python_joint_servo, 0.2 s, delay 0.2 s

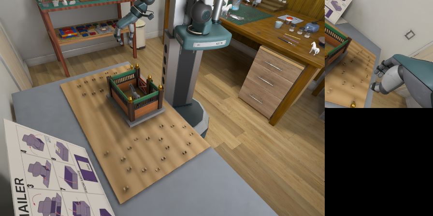R joints 84 3 137 -1 0, 118 -434 200, 1 -7 -100, 10 -99 7, 26, tips 15 26 125, 24 67 125, 6 67 126. Torso joints 607. Base. Camera 1062 -535 653, -67 24 -70, 28 96 6
arm.servo_j([1.474, 0.049, 2.395, -0.017, -0.001])
arm.gripper.move(0.026)
arm.move_thumb(0.015, 0.026, 0.125)
arm.move_index(0.024, 0.067, 0.125)
arm.move_middle(0.006, 0.067, 0.126)
torso.move(0.607)
base.move(0.000, 0.000, 0.000)

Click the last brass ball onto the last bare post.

arm.servo_j([1.470, 0.050, 2.395, -0.018, 0.002])
arm.move_index(0.024, 0.068, 0.125)
base.move(-0.102, -0.009, 0.186)
